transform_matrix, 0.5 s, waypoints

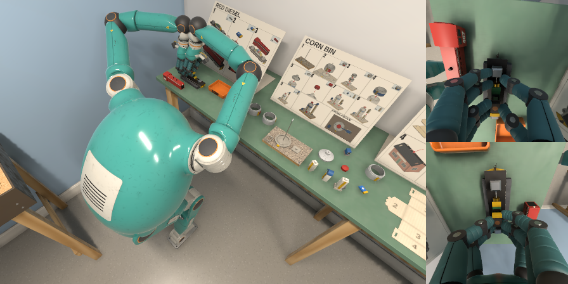R 450 182 924, 2 19 -98, -100 3 -1, 10, tips 0 -13 145, 12 15 146, -12 14 146. L 452 224 897, 1 0 -100, 100 -4 1, 11, tips 0 13 144, 12 -16 145, -12 -14 145. Base. Camera -225 -474 1588, 49 36 -80, 64 -77 4
right matrix: -0.025 -1.000 0.016 0.450 -0.982 0.028 0.186 0.182 -0.187 -0.011 -0.982 0.924; gripper: 0.010; thumb: 0.000 -0.013 0.145; index: 0.012 0.015 0.146; middle: -0.012 0.014 0.146
left matrix: 0.042 0.999 0.006 0.452 0.999 -0.042 -0.001 0.224 -0.001 0.006 -1.000 0.897; gripper: 0.011; thumb: 0.000 0.013 0.144; index: 0.012 -0.016 0.145; middle: -0.012 -0.014 0.145
base: 0.000 0.000 0.000

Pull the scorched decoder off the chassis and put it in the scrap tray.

right matrix: -0.130 -0.991 0.026 0.455 -0.977 0.132 0.169 0.156 -0.171 -0.003 -0.985 0.945; gripper: 0.000; thumb: 0.000 0.002 0.138; index: 0.012 0.003 0.142; middle: -0.012 0.003 0.142
left matrix: 0.041 0.999 -0.004 0.452 0.999 -0.041 0.001 0.225 0.001 -0.004 -1.000 0.895; gripper: 0.013; thumb: 0.000 0.015 0.144; index: 0.012 -0.017 0.145; middle: -0.012 -0.015 0.145
